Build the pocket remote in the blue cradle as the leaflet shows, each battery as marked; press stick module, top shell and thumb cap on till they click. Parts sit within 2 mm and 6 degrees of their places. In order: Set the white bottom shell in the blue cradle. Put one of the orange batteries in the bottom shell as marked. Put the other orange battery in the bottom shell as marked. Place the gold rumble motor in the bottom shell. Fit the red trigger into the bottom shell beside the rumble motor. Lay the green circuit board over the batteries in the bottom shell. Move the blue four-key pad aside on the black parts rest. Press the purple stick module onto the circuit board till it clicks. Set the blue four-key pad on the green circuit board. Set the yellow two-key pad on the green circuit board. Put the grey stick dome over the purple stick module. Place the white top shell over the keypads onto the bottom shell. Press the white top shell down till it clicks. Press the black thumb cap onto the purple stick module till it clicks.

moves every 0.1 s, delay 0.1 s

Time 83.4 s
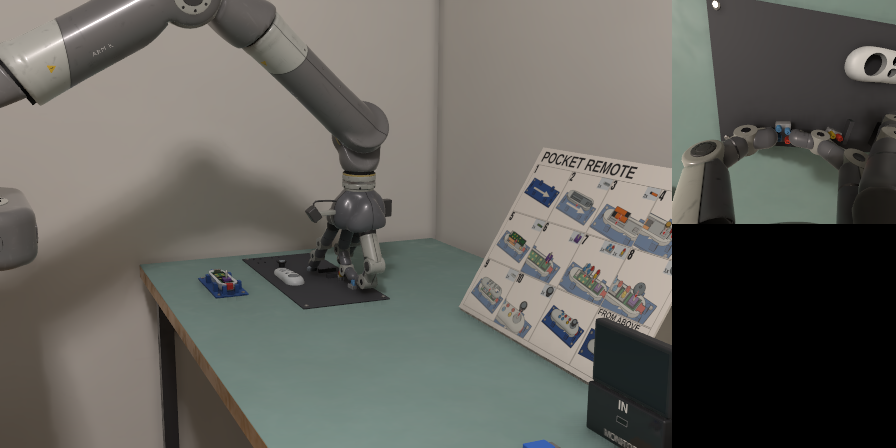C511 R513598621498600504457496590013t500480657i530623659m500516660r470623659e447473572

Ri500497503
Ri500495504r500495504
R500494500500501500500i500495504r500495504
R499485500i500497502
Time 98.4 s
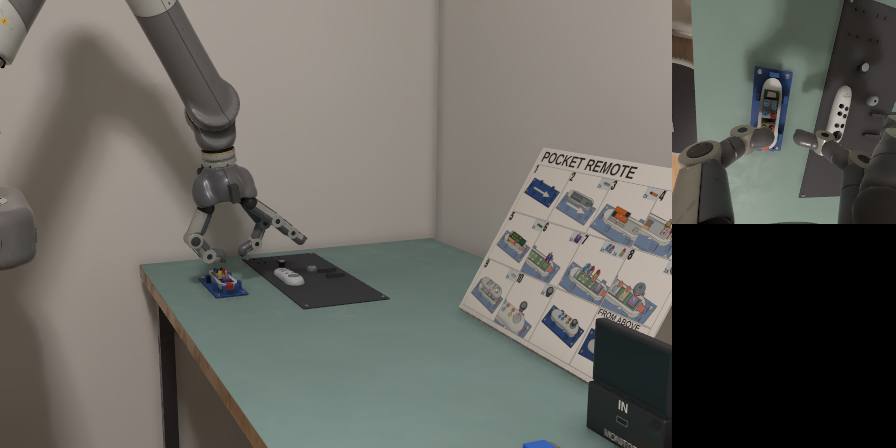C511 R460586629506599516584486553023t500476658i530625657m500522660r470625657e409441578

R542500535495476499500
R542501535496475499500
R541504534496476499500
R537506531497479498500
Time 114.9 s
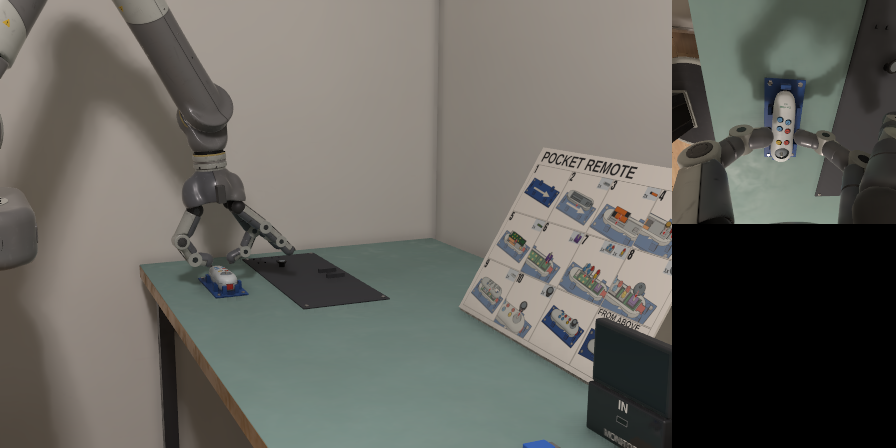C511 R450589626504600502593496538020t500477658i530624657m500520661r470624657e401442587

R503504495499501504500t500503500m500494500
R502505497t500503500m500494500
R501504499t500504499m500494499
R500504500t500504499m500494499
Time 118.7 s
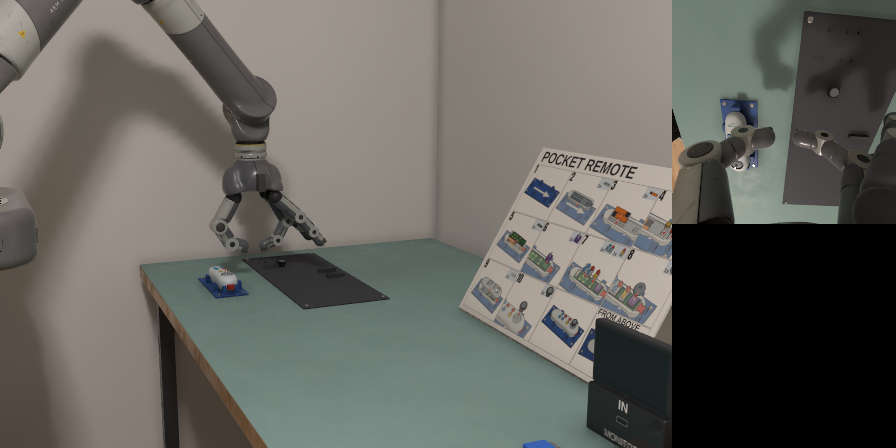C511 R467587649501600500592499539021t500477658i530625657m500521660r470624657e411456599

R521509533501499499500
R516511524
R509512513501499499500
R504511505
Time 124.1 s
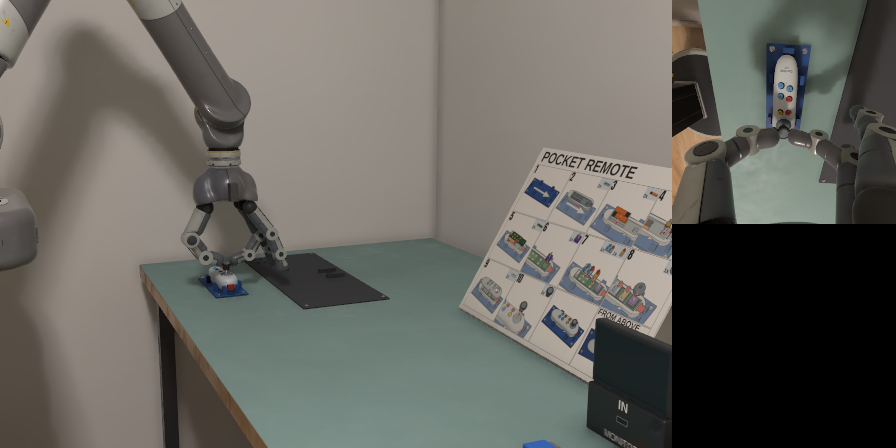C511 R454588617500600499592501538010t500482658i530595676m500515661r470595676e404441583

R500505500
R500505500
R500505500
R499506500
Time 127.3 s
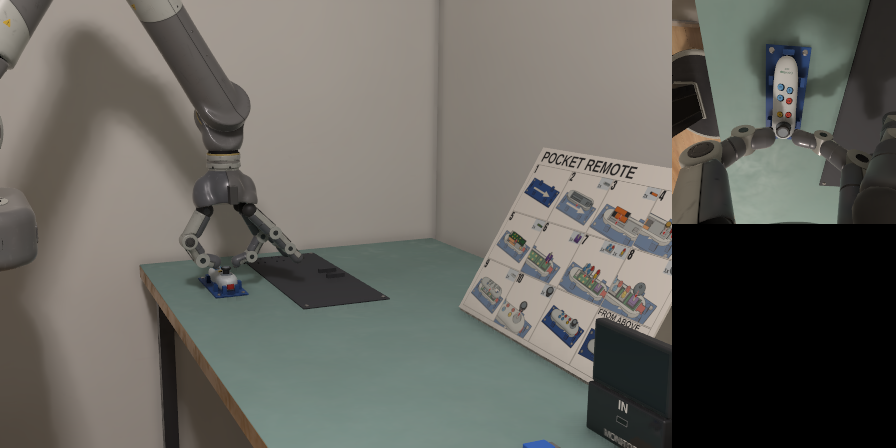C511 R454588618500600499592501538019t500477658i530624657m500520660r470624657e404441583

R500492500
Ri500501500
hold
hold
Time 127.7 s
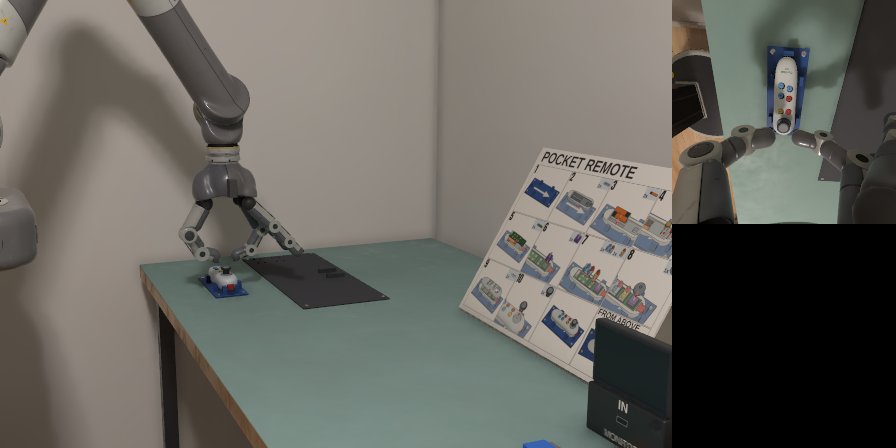C511 R454586618500600499592500538019t500477658i530625656m500520660r470624657e403440582

hold
hold
R501491500t500492500m500509500
R500481500t500487500m500513500
R500472500
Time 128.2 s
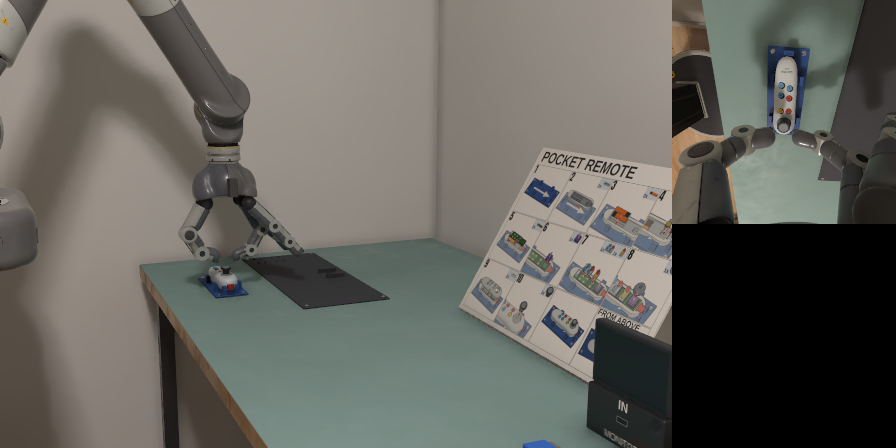C511 R454583618500600499592500538026t500474658i530625657m500524660r470624657e401439580

R500467500t500493500
R500469500
R500476500m500501500
R500483501
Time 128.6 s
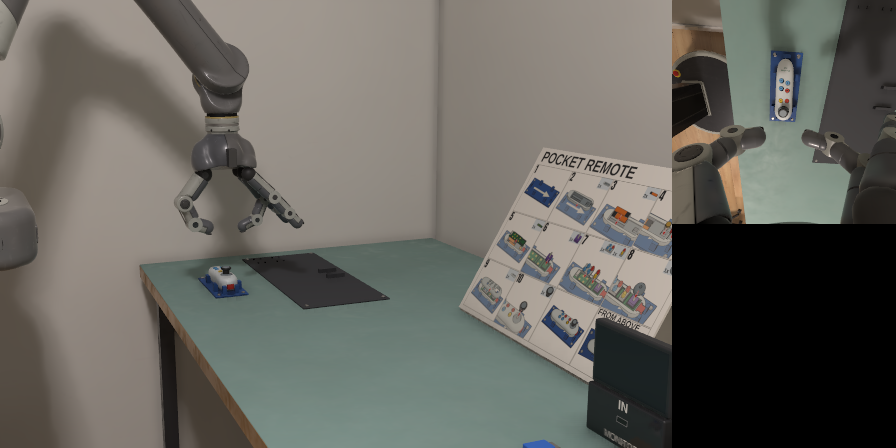C511 R454570618500600499592500538044t500465657i530625657m500532660r470624657e395434574

R500489500
R500495500
hold
hold
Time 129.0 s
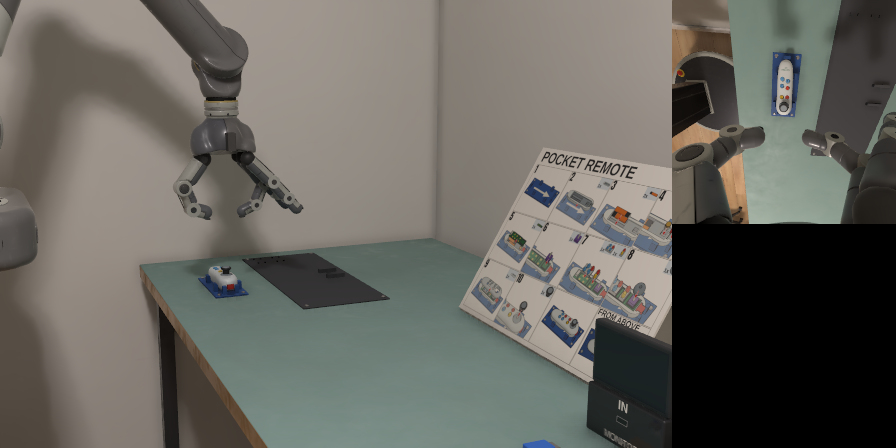C511 R454566618500600499592500538045t500465658i530625657m500533660r470624657e394433572

R500500500
hold
hold
hold
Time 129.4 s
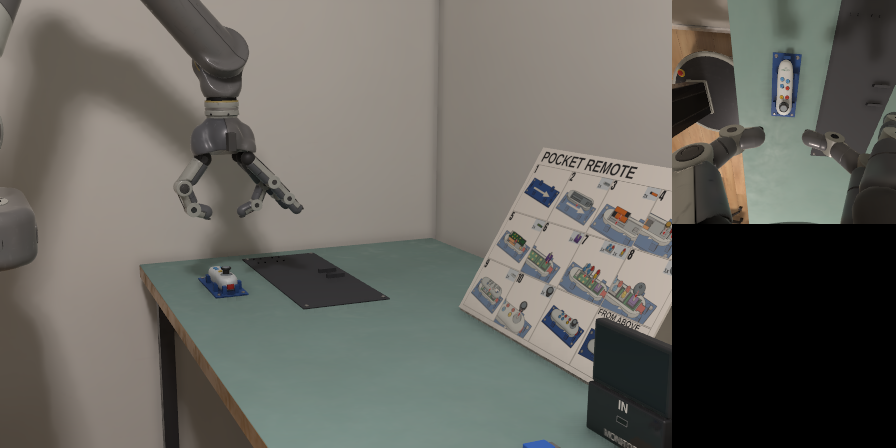C511 R454566618500600499592500538045t500465658i530625657m500533660r470624657e394433573

hold
hold
hold
hold
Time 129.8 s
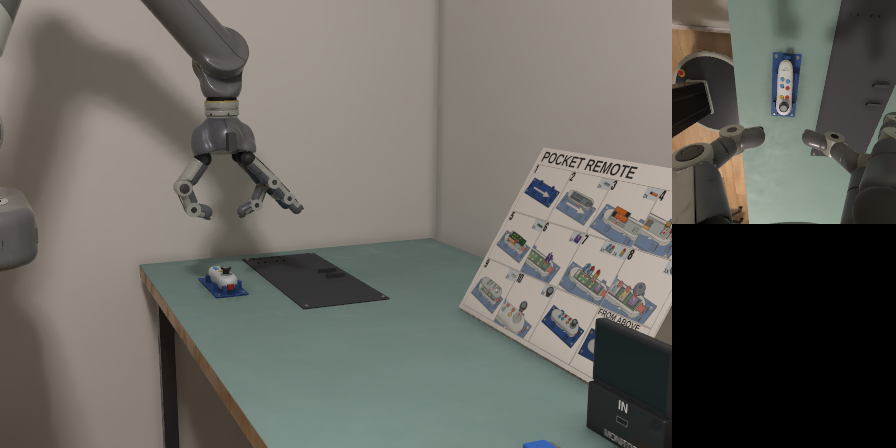C511 R454566618500600499592500538045t500465658i530625657m500533660r470624657e394433573

done
